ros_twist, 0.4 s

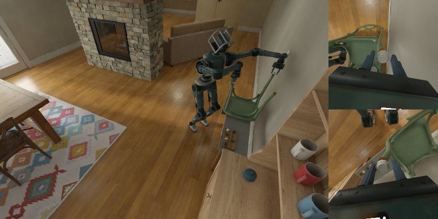R 342 7 1080, 1 1 -100, -13 99 0, 45. L 466 593 1081, 0 0 -100, 94 34 0, 46. Base. Camera 1199 -1406 2033, -63 37 -69, 51 86 0

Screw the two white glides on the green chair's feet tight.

right_twist: {linear: {x: 0.000, y: 0.000, z: 0.000}, angular: {x: -0.01, y: -0.01, z: 1.92}}
right_gripper: {position: 0.022}
left_twist: {linear: {x: 0.000, y: 0.000, z: 0.000}, angular: {x: 0.01, y: 0.00, z: 1.91}}
left_gripper: {position: 0.022}
cmd_vel: {linear: {x: 0.000, y: 0.000}, angular: {z: 0.000}}
